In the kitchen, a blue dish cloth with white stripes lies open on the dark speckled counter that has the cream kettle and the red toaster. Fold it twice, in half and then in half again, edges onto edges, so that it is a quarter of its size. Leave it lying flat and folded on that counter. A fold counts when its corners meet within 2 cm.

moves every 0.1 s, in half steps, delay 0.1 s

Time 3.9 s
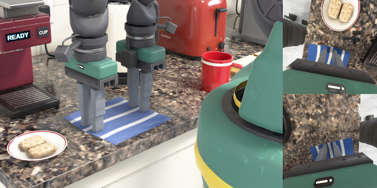C523 R502604470500600500572500430024e558487443 L477603444500600500428500570024e494480391

hold
R502504498
L502500500
R502502498 L502502500
L500504500
L500504498
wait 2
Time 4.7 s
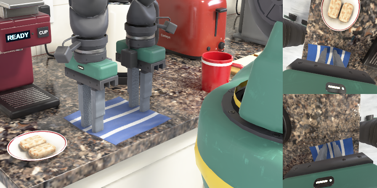C523 R502604470500600500572500430024e558487443 L477604444500600500428500570024e494481391

hold
R502500498500500500492 L500502498500500500492
hold
R502502500500500500492 L502502498500500500492
L502502498500500500493
R502502498500500500496 L502504498500500500495
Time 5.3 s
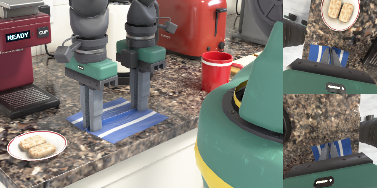C523 R502604470500600500572500430010e558487443 L477604444500600500428500570009e494481391

hold
R500502500500500500497 L500502500500500500497
hold
hold
L500504498
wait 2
Le488510497
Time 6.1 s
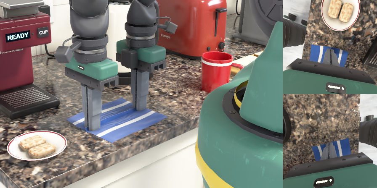C523 R502604470500600500572500430002e558487443 L477604444500600500428500570002e494481391

Le471514485
Le458522478
Le452526473
L502504498e452532473
Le453536471
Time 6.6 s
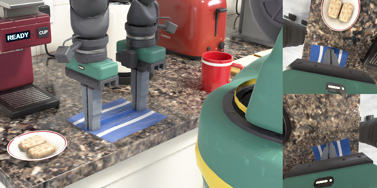C523 R502604470500600500572500430002e558487443 L477604444499600500428500570002e488484387

Le455540471
Re508512517 L500504498
R502502498e521518532
Re528522539
Re528530541
